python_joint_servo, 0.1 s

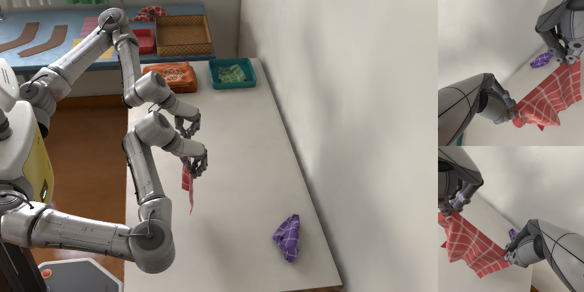R joints 81 40 -62 126 57 -100 90, 582 -7 278, 0 0 -100, 100 9 0, 0, tips 18 47 135, 27 55 136, 6 56 136, -11 51 131. L joints 97 69 -87 135 62 -76 88, 581 160 276, 0 7 -100, -100 8 0, 0, tips 17 -42 135, 24 -52 135, 6 -50 135, -11 -51 131. Torso joints 674. Base. Camera 514 -995 1288, 11 73 -68, 99 -13 2
right.servo_j([1.418, 0.704, -1.082, 2.198, 0.990, -1.744, 1.575])
right.gripper.move(0.000)
right.move_thumb(0.018, 0.047, 0.135)
right.move_index(0.027, 0.055, 0.136)
right.move_middle(0.006, 0.056, 0.136)
right.move_ring(-0.011, 0.051, 0.131)
left.servo_j([1.688, 1.202, -1.516, 2.364, 1.087, -1.319, 1.530])
left.gripper.move(0.000)
left.move_thumb(0.017, -0.042, 0.135)
left.move_index(0.024, -0.052, 0.135)
left.move_middle(0.006, -0.050, 0.135)
left.move_ring(-0.011, -0.051, 0.131)
torso.move(0.674)
base.move(0.000, 0.000, 0.000)

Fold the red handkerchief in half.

right.servo_j([1.426, 0.677, -1.090, 2.211, 0.988, -1.767, 1.607])
right.move_thumb(0.021, 0.071, 0.124)
right.move_index(0.021, 0.039, 0.129)
right.move_middle(0.006, 0.046, 0.132)
right.move_ring(-0.011, 0.052, 0.131)
left.servo_j([1.673, 1.246, -1.512, 2.400, 1.082, -1.307, 1.527])
left.move_thumb(0.020, -0.069, 0.124)
left.move_index(0.021, -0.039, 0.129)
left.move_middle(0.006, -0.044, 0.131)
